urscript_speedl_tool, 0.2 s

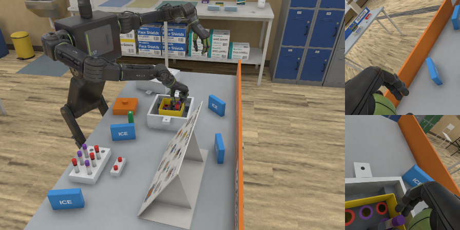R 22 750 1215, 0 100 -2, 83 1 55, 25, tips 15 25 125, 25 65 125, 7 66 125, -10 42 57, -21 41 52. L 145 570 1457, 0 100 0, -77 0 64, 30, tips 15 -24 125, 23 -69 126, 6 -69 125, -10 -40 66, -22 -39 59. Base. Camera 865, -1 57 82, 100 1 0

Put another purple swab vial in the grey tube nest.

speedl(in_tool([0.000, -0.010, -0.101, 0.00, 0.00, 0.00]), a=5) # right
rq_move(173) # right
set_thumb([0.000, 0.000, 0.000]) # right
set_index([-0.002, 0.008, 0.000]) # right
set_middle([0.000, 0.006, 0.000]) # right
set_ring([0.000, 0.002, 0.009]) # right
set_little([0.003, -0.005, 0.019]) # right
speedl(in_tool([0.000, 0.000, 0.000, 0.00, 0.00, 0.00]), a=5) # left
rq_move(174) # left
set_thumb([0.000, 0.000, 0.000]) # left
set_index([0.000, 0.000, 0.000]) # left
set_middle([0.000, 0.000, 0.000]) # left
set_ring([0.000, 0.000, 0.000]) # left
set_little([0.000, 0.000, 0.000]) # left
set_base([0.000, 0.000, 0.00])
